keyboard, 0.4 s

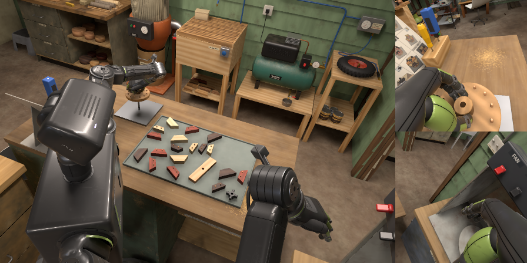R 251 561 312, 0 100 0, 98 0 19, 96, tips 15 -12 123, 21 106 124, 4 106 125, -13 107 122, -28 104 102. L -259 845 1231, -9 92 39, 99 4 12, 25, tips 15 -26 124, 24 -67 125, 6 -67 125, -10 -43 56, -22 -42 51. Base. Camera 991, 5 67 74, 100 -7 0

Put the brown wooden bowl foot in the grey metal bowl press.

L> f38 x15
